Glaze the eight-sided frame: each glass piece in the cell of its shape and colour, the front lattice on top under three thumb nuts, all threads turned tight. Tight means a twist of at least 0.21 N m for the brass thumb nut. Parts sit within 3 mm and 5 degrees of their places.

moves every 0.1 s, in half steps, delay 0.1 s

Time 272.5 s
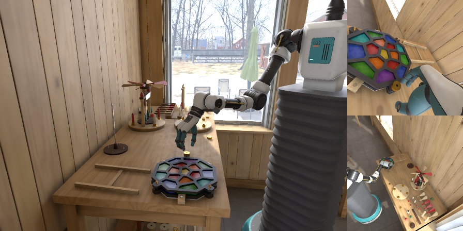C516 R515602477500600500419500442044t515518625i523576626m506576625r490540566l479539559e606560527

R520498574502542500500
R520498574502544500500
R520498574500544500500
R522498575500544500500
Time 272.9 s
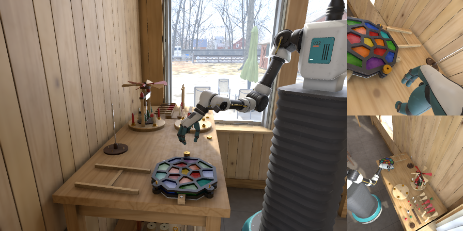C516 R519602492500600500406500466044t515518625i523576626m506576625r490540566l479539559e612564536

R522498577500542500500
R522498575500542500500
R520498574502544500500
R521498572502544500500
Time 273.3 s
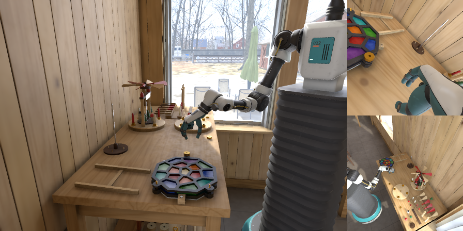C516 R523602506500600500400500494044t515518625i523576626m506576625r490540566l479539559e617566546

R521498572500544500500
R520498574500542500500
R520498574500542498500
R520498574502542498500
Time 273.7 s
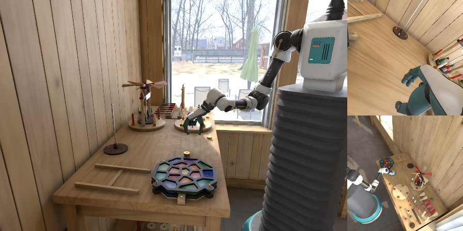C516 R527602522499600500403500526044t515518625i523576626m506576625r490540566l479539559e621566557

R520498574502544500500
R520498574500544500500
R521498572500544500500
R521498572500542498500
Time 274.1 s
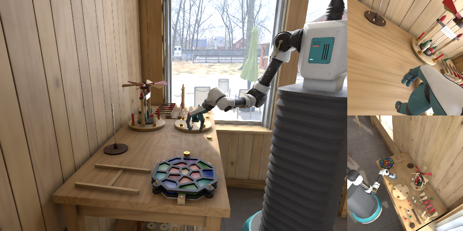C516 R530603535499600500413500549044t515518625i523576626m506576625r490540566l479539559e621564563

R521498572502542498500
R520498574500544500500
R520498574500544500500
R520498574500544500500
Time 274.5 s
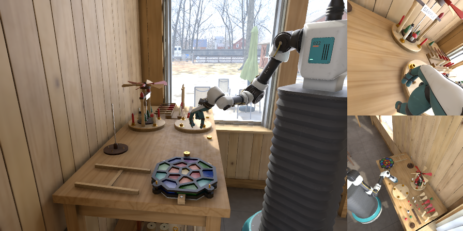C516 R533603549500600500430500571044t515518625i523576626m506576625r490540566l479539559e620560573

R520498574502544500500
R520498574502544500500
R520498574500544498500
R518496574500542498500
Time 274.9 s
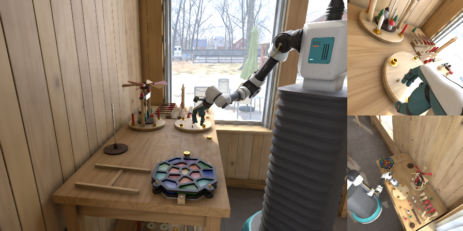C516 R538603565499600500456500590044t515518625i523576626m506576625r490540566l479539559e618552586

R519498572500542500500
R519498572502542500500
R520498574500544500500
R520496574500544498500
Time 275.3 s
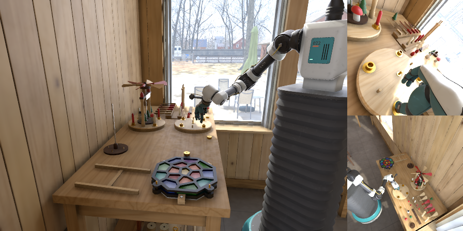C516 R541603579499600500483500599044t515518625i523576626m506576625r490540566l479539559e614541597

R520496574500544498500
R519496572500544500500
R519496572500544500500
R521496572500544500500
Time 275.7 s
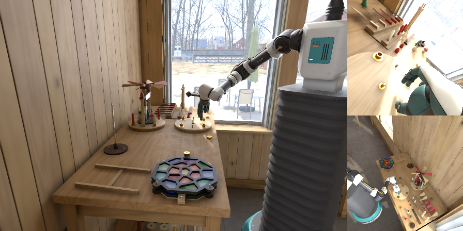C516 R545603593499600500512500599044t515518625i523576626m506576625r490540566l479539559e608524606

R520498574500544498500
R520496574500542498500
R520496574500544500500
R520494574500544500500
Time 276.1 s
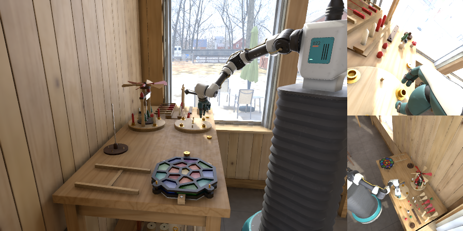C516 R548604606500600500536500593044t515518625i523576626m506576625r490540566l479539559e602511608

R522496573500544500500
R526496574500542498500
R535502573500542500500
R544510578500544500500
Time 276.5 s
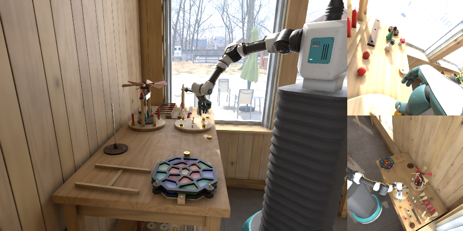C516 R552604622500600500563500577044t515518625i523576626m506576625r490540566l479539559e596501607

R549514573500542500500
R549516564500538498500
R542514549500528498500
R531510534502520500500
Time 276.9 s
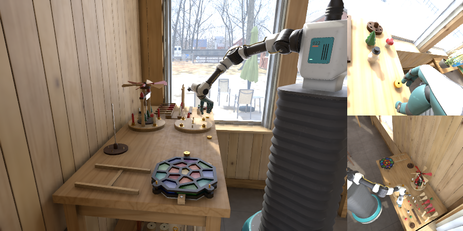C516 R560608636500600500581500558044t515518625i523576626m506576625r490540566l479539559e602509609

R520502519502512500500
hold
hold
hold
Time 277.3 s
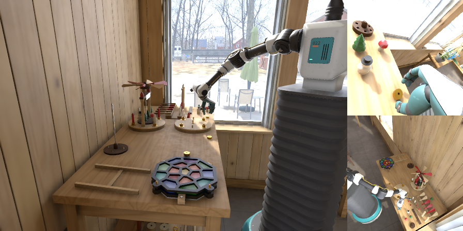C516 R563610640500600500586500552044t515518625i523576626m506576625r490540566l479539559e603510609

R503494497
hold
hold
R503492495
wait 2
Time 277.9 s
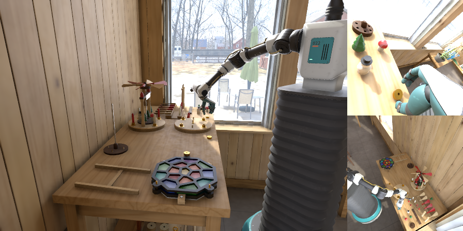C516 R563610640500600500585500552044t515518625i523576626m506576625r490540566l479539559e603510609

hold
R504508499t500506500i500494500m500495500
R506524499
R509532498i500494500
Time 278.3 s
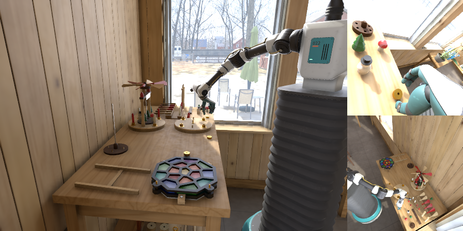C516 R563610640500600500585500552042t515518625i523575626m506576625r490540566l479539559e603511609

R505524497t500505500i500494500m500495500
R503512497t500504500i500494500
Rt500504500i500493500m500495500
R503498497t500505500i500493500m500495500
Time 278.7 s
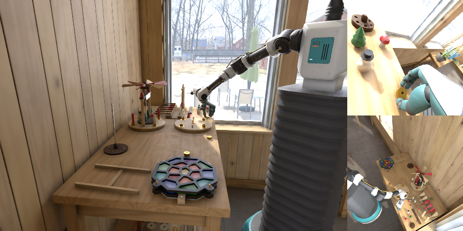C516 R564616640500600500585500552027t515526625i523566626m506568625r490540566l479539559e607522606

Rt500500499i500498499m500495500
Rm500495500
Ri500500499m500495500
Rt500505500i500496500m500500499
